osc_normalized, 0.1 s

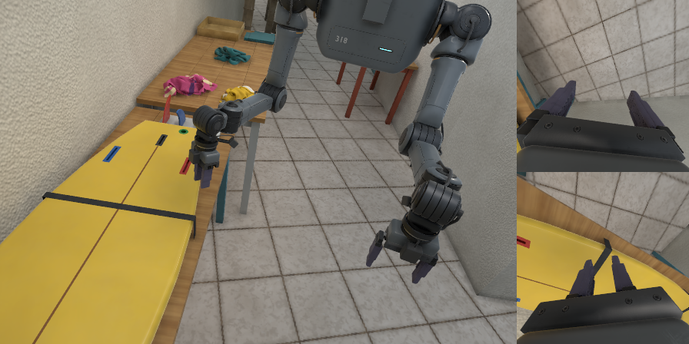R 451 -348 193, 10 -2 -99, 56 82 4, 33. L 599 220 274, 0 0 -100, 0 100 0, 94. Base. Camera 1146 6 855, -76 -19 -61, -34 93 13

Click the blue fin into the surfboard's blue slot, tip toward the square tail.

[-0.121, -0.086, 0.019, 0.008, -0.007, -0.179, 0.29, 0.000, 0.000, 0.000, 0.000, 0.000, 0.000, -1.00, 0.000, 0.000, 0.000]
